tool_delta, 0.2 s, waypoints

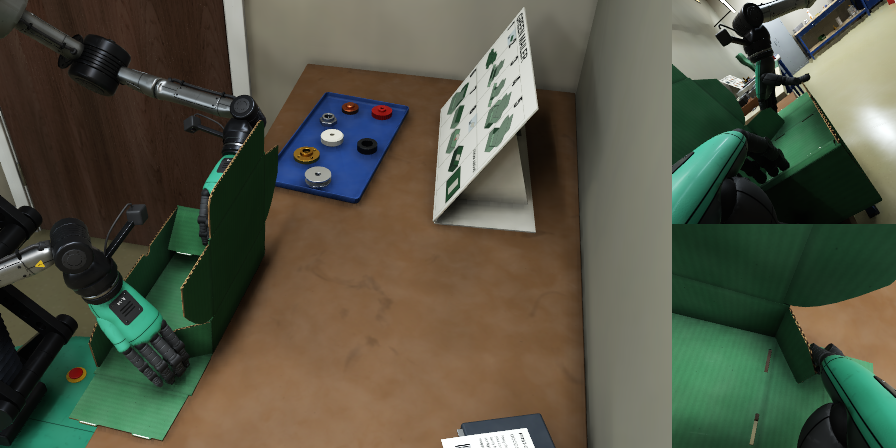R -301 839 752, -21 90 38, 78 39 -49, 96, tips 15 -36 107, 21 128 109, 4 130 109, -12 130 105, -30 124 84. L -214 826 984, -9 93 -36, 19 37 91, 55, tips 15 -14 125, 21 -83 125, 4 -85 125, -13 -84 121, -28 -82 109. Base. Camera 1656, 0 64 77, 100 0 0

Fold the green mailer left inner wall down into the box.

R500501501500500500500t500503502i500500499m500500500r500499500l500500499 L499503506489500500491t500496499i500507499m500504499r500500500l500504500 B500500500
